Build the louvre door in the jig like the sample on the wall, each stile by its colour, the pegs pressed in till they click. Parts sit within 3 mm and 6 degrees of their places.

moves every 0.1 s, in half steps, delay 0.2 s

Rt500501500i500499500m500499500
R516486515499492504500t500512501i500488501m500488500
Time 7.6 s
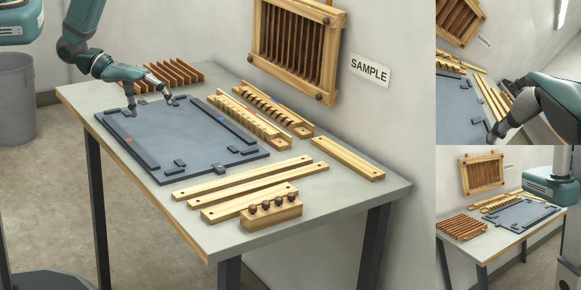C527 R462653596546588486582452467096t515488623i521606624m504606625e441537599

R541462542496482509500t500511501i500486501
R563456566493470515500t500514501i500487500m500488500
R576468583490464521500t500513500i500488500m500488500
R585482591490462523500t500511500i500495500m500488500
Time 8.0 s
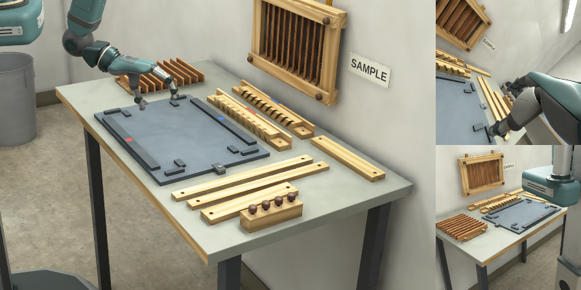C527 R467648601543589489586455475081t515499624i521593625m504596625e440530603

R589486591488464520500t500505500i500495500m500495500
R589486593489464518500t500501500i500499500
R588486595489466518500t500508500i500493500m500498500
R588486597489468518500t500499500i500499500m500499500
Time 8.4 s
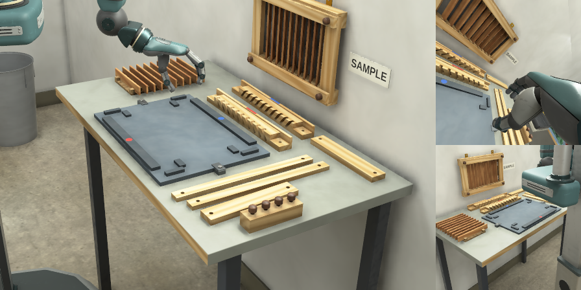C527 R484645619532594490595468502060t515510624i521584625m504585625e433517618

R588486597487468518500t500509499i500494499m500496499
R586486597487468518500t500498500i500501500m500499500
R584486597487470518500
R584486595487472516500
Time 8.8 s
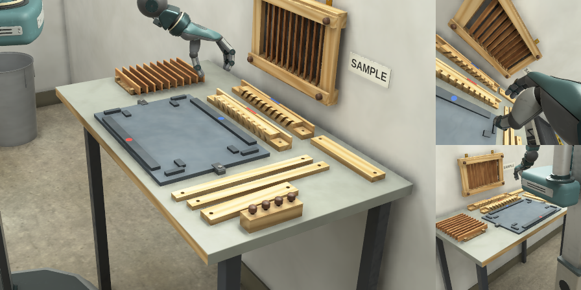C527 R502642637522597488595481526051t515515624i521579625m504582625e431514629

R583488592487474516500
R569490580490478512500i500501500
R548494558492484509500
R526496533495490505500
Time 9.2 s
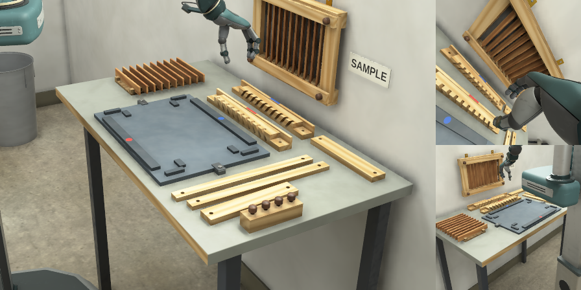C527 R518640656513597482589496545056t515512625i521582625m504583625e433518637

hold
hold
hold
hold
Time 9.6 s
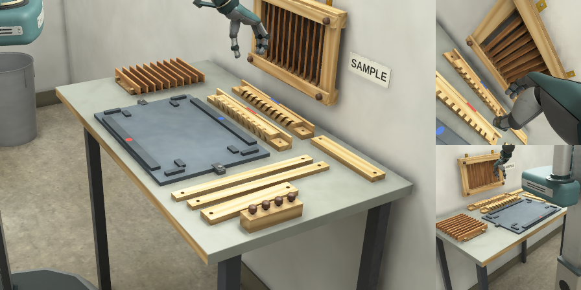C527 R523639661511597479586501551056t515512625i521582625m504583625e436522641

R500504500
R500516500e500516500
R500530500e500532500
R500546500e500544500
R500554500e504550501
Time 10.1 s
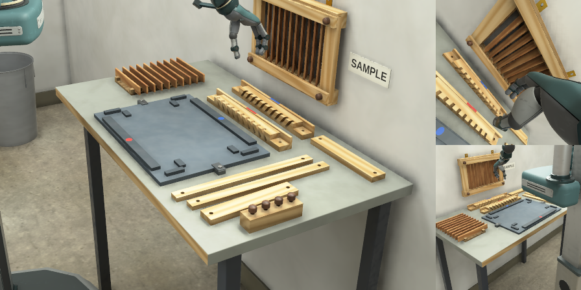C527 R523640661512597480586500551056t515512625i521582625m504583625e436523641

R500554500e504550501
R500546500e500546500
R500542500e500544500
R500542500e500542500
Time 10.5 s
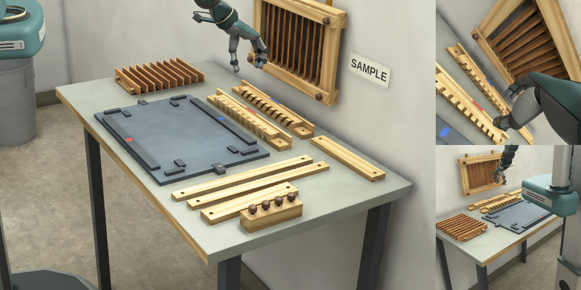C527 R523651662511597480586500551056t515512625i521582625m504583625e436533641

R500540500e500540500
R500540500e500540500
R500538500e498540500
R500538500e498540500
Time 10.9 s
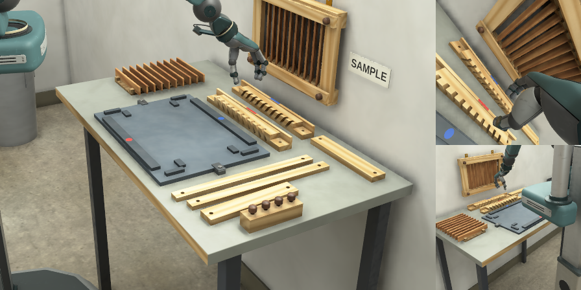C527 R523659662512597480586500551056t515512625i521582625m504583625e436542641

R500532500e496538499
R500520500e494524499
hold
hold
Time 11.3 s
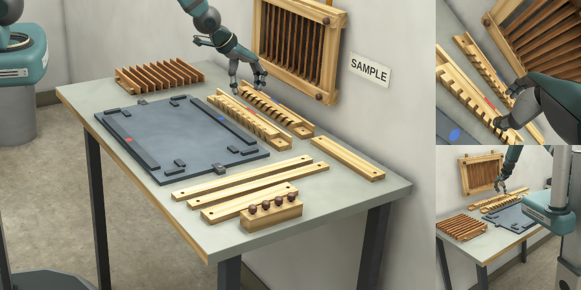C527 R523668662512597480586500551056t515512625i521582625m504583625e436551641

hold
hold
hold
R500532500
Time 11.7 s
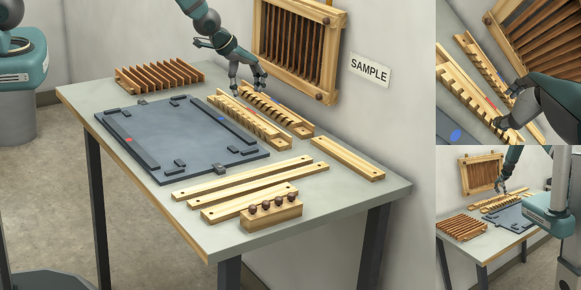C527 R523668662512597480586500551056t515512625i521582625m504583625e436551641

R500558500
R500562500
R500540500
R498520500
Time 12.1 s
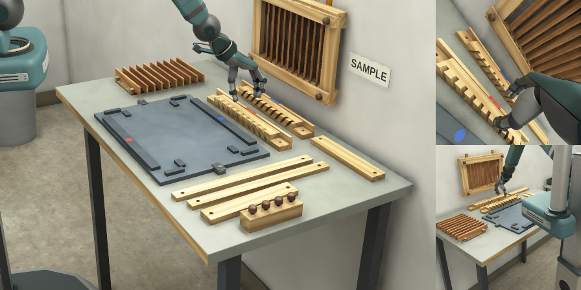C527 R523674662511597480586500551056t515511625i521582625m504583625e438555641

hold
hold
hold
hold
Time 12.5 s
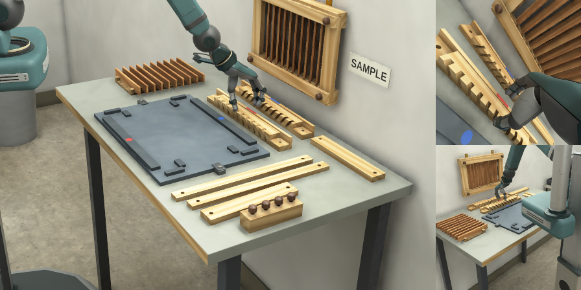C527 R523679662512597480586500551056t515511625i521582625m504583625e440558642

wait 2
R500512498
R500526498
R500534498500500498500
R502532500
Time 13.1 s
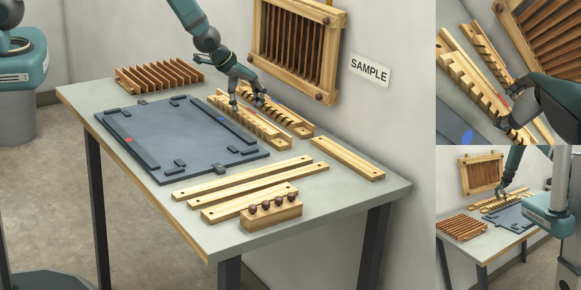C527 R523681661512597480586500551056t515511625i521582625m504583625e440559642

R500520500
hold
hold
Rt500505500i500495500m500495500
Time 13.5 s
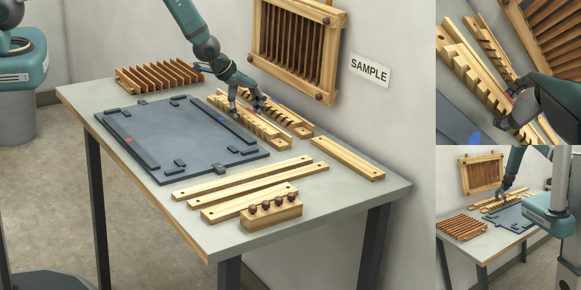C527 R523686661512597480586500551056t515511625i521582625m504583625e443563642

hold
Ri500495500m500495500
Rt500504500i500495500m500495500
Rt500504500i500495500m500495500
Rt500504500i500495500m500495500
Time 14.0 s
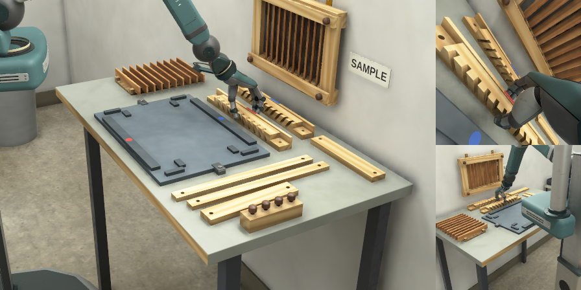C527 R523686661512597480586499551047t515516625i521578625m504578625e443563642

Rt500504500i500499500m500495500
Rt500501500i500499500m500499500
Rt500509498i500495499m500498499
Rt501517496i500489498m500495498
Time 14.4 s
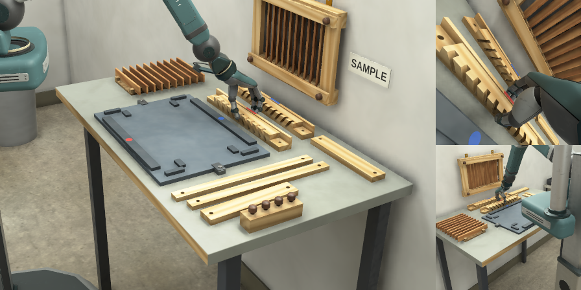C527 R523686661512597480586499551040t515518625i521573626m504573626e443563642

Rt502522495i500487497m500493498
R500500500m500493498
Rt501521495i499486497m500492498
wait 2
R500450500
R500402498502502500500
R496378489507512505500
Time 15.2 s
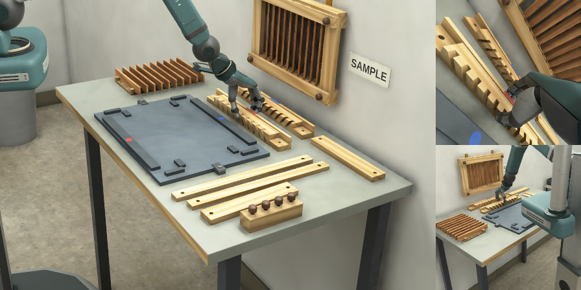C527 R523686661512597480586500551037t515520624i521572625m504572625e443563642

R486390475512522512500
R484424467517534517500
R481456460519540520500
R478482455520544522500
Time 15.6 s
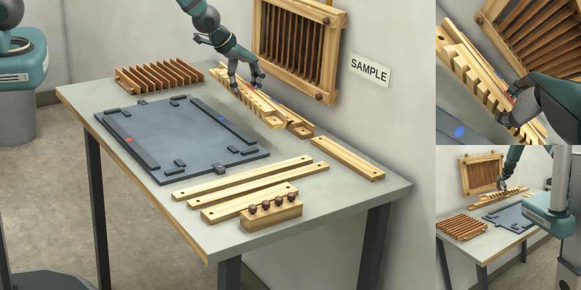C527 R521663659506599484591501541037t515520624i521572625m504572625e434549639

R478492455518544522500
R476498455519544520500
R477500457519546520500
R477498457517546519500
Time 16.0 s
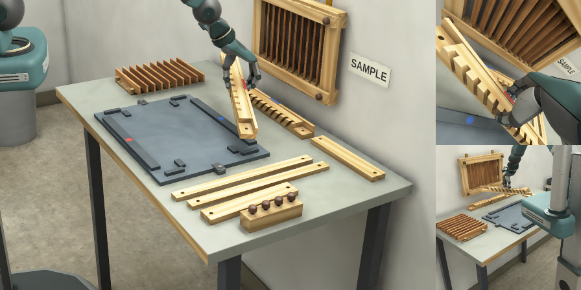C527 R516660651488599499598512513037t515520624i521572625m504572625e431544635

R477498457517546519500
R476500455515546517500
R473502457515546517500
R473500457513548517500
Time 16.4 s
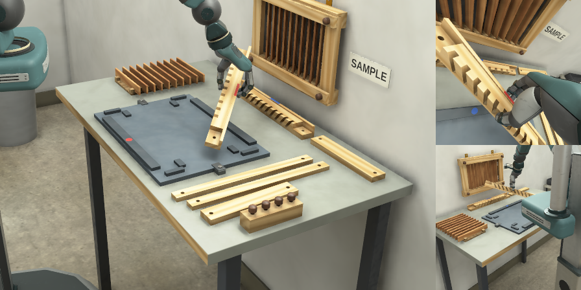C527 R511660643478596517595525483037t515520624i521572625m504572625e430542631

R475500457513548517500
R475500457511548516500
R473500459511548518500
R473500459509548518500
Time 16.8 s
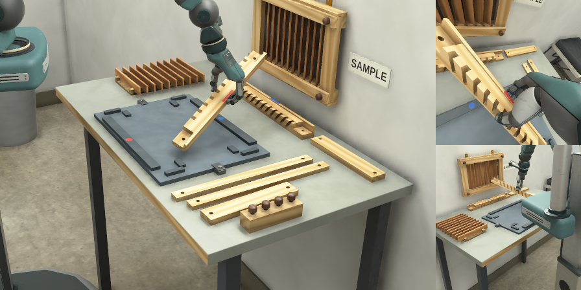C527 R506660635476591534581538455037t515520624i521572625m504572625e429541627

R473500459509548516500
R473500459507548516500
R471500458507548516500
R471500460507548516500
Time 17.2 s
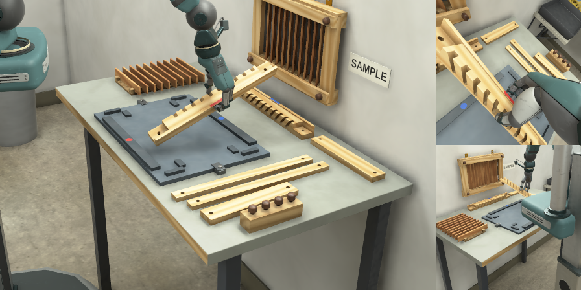C527 R500660628480585548556550434037t515520624i521572625m504572625e428540623

R471500460505550517500
R473500460505550517500
R473500460503550517500
R472500462503548517500
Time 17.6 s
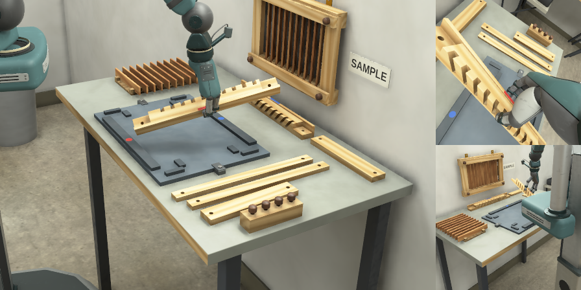C527 R495660620489581558524558422037t515521624i521572625m504572625e427539619

R470498462501548516500
R472498464501550516500
R472498464499550516500
R472500464499548516500
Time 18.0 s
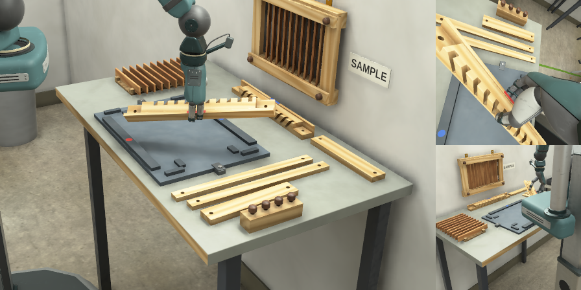C527 R489660612501579561489560421037t515521624i521572625m504572625e426539615

R470502464499548518500
R472508466499548518500
R474516467497546518500
R480530476497536514500
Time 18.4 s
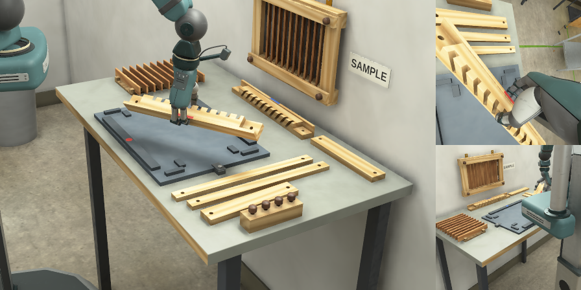C527 R484661605513581558456557430037t515521624i521572625m504572625e425539612

R488540486499522508500
R495530495499510504500
hold
hold
